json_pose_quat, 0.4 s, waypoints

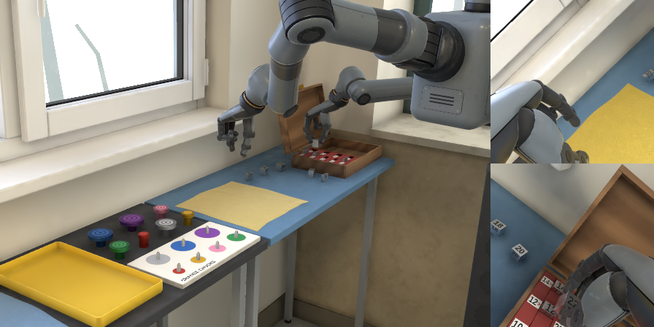R 576 -149 92, -5 4 -100, 98 17 -5, 16, tips 17 31 123, 25 64 125, 6 63 125, -14 43 56. L 520 292 159, 1 0 -100, -100 0 -1, 19, tips 16 -22 124, 26 -71 125, 6 -44 75, -13 -40 67. Base. Camera -543 1459 618, 63 -71 -30, -74 -67 3
{"right": {"position": [0.576, -0.149, 0.092], "rotation": [0.033, -0.645, -0.764, 0.003], "gripper": 0.016, "thumb": [0.017, 0.031, 0.123], "index": [0.025, 0.064, 0.125], "middle": [0.006, 0.063, 0.125], "ring": [-0.014, 0.043, 0.056]}, "left": {"position": [0.520, 0.292, 0.159], "rotation": [0.006, -0.706, 0.709, -0.003], "gripper": 0.019, "thumb": [0.016, -0.022, 0.124], "index": [0.026, -0.071, 0.125], "middle": [0.006, -0.044, 0.075], "ring": [-0.013, -0.040, 0.067]}, "base": [0.000, 0.000, 0.000]}

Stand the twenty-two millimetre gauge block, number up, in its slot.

{"right": {"position": [0.611, -0.185, 0.077], "rotation": [0.037, -0.650, -0.759, 0.000], "gripper": 0.001, "thumb": [0.020, 0.057, 0.114], "index": [0.024, 0.050, 0.120], "middle": [0.006, 0.051, 0.119], "ring": [-0.013, 0.042, 0.057]}, "left": {"gripper": 0.018, "index": [0.025, -0.070, 0.125], "middle": [0.006, -0.044, 0.074]}, "base": [0.000, 0.000, 0.001]}
